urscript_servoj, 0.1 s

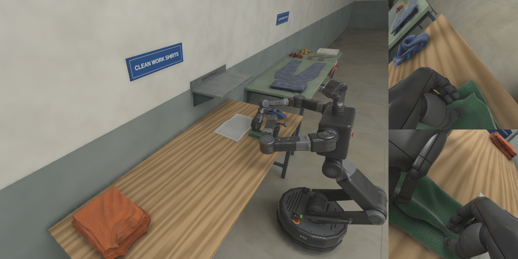R joints 89 29 -81 76 107 -66 -48, 561 -58 33, 0 0 -100, 2 100 0, 15, tips 15 32 125, 21 61 127, 4 63 126, -13 60 123, -30 64 111. L joints 87 27 -83 107 90 -59 -14, 410 -40 33, 0 0 -100, 2 100 0, 15, tips 15 -32 125, 21 -62 127, 4 -62 126, -13 -60 122, -30 -64 111. Torso joints 193. Base. Camera 27 1510 1045, 52 -67 -53, -81 -59 -5
servoj([1.5554, 0.5052, -1.4074, 1.3179, 1.8738, -1.1537, -0.8433]) # right
rq_move(215) # right
set_thumb([0.015, 0.032, 0.125]) # right
set_index([0.021, 0.061, 0.127]) # right
set_middle([0.004, 0.063, 0.126]) # right
set_ring([-0.013, 0.060, 0.123]) # right
set_little([-0.030, 0.064, 0.111]) # right
servoj([1.5260, 0.4761, -1.4531, 1.8695, 1.5633, -1.0211, -0.2522]) # left
rq_move(215) # left
set_thumb([0.015, -0.032, 0.125]) # left
set_index([0.021, -0.062, 0.127]) # left
set_middle([0.004, -0.062, 0.126]) # left
set_ring([-0.013, -0.060, 0.122]) # left
set_little([-0.030, -0.064, 0.111]) # left
set_torso([0.193])
set_base([0.000, 0.000, 0.0000])

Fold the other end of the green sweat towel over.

servoj([1.5526, 0.5121, -1.4057, 1.3231, 1.8745, -1.1549, -0.8469]) # right
rq_move(146) # right
set_thumb([0.015, 0.019, 0.125]) # right
set_index([0.020, 0.075, 0.126]) # right
set_middle([0.004, 0.074, 0.126]) # right
set_ring([-0.012, 0.071, 0.122]) # right
set_little([-0.028, 0.075, 0.109]) # right
servoj([1.5259, 0.4670, -1.4543, 1.8648, 1.5576, -1.0195, -0.2467]) # left
rq_move(145) # left
set_thumb([0.015, -0.018, 0.124]) # left
set_index([0.021, -0.075, 0.126]) # left
set_middle([0.004, -0.074, 0.126]) # left
set_ring([-0.013, -0.071, 0.122]) # left
set_little([-0.028, -0.075, 0.110]) # left
set_base([0.000, 0.000, 0.0001])
